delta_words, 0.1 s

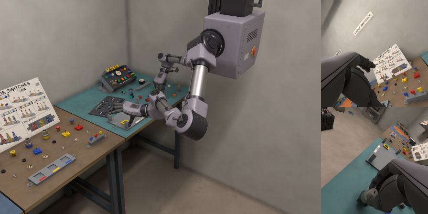R 16 915 1832, 0 100 0, -55 0 -83, 12, tips 15 31 124, 21 59 125, 5 57 125, -12 42 56, -27 38 52. L -189 754 1229, -62 77 17, 74 64 -21, 96, tips 15 12 123, 26 -105 124, 5 -106 125, -16 -106 122, -40 -102 103. Base. Camera 981, 1 49 87, 100 -1 0

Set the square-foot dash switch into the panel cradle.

R up 15 away 1 tipaway 0 close 12t503519494i499490497m500493497r500501499l500500500 L right 0
